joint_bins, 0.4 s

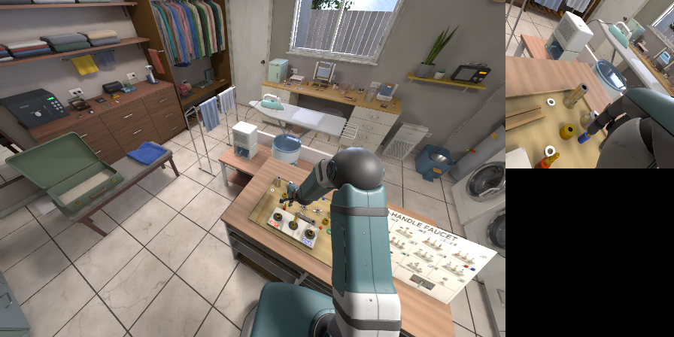R joints -17 44 115 -19 3, 577 180 170, 4 4 -100, 96 26 5, 41, tips 15 8 125, 15 85 126, 6 43 74. Torso joints 847. Base. Camera 17 199 941, 66 22 -71, 32 -95 0

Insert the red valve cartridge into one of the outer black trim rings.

130 163 95 133 163 110 128 128 128 128 128 128 128 128 128 128 128 128 128
